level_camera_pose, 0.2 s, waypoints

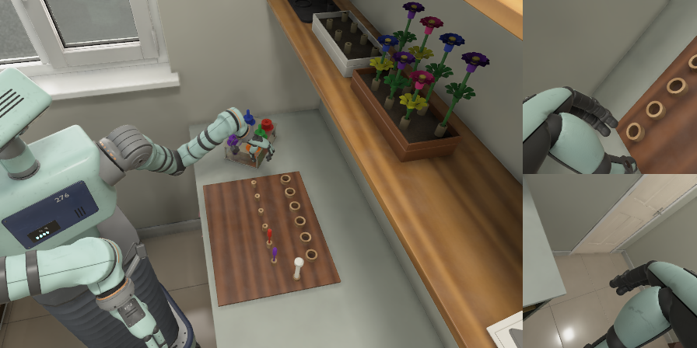R -210 733 241, 0 100 0, 66 0 -75, 81, tips 13 -10 103, 18 89 104, 3 90 105. L 6 913 908, 0 100 1, -99 0 -16, 36, tips 13 -15 105, 17 -64 105, 3 -63 106. Base. Camera 1096, 1 74 67, 100 -1 0
R447683310500600500566500425081t500500500i500500500m500500500 L501728477500600501401500484036t500500500i500500500m500500500 B500500500

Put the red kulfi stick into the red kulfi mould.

L503729464500600500400500495036
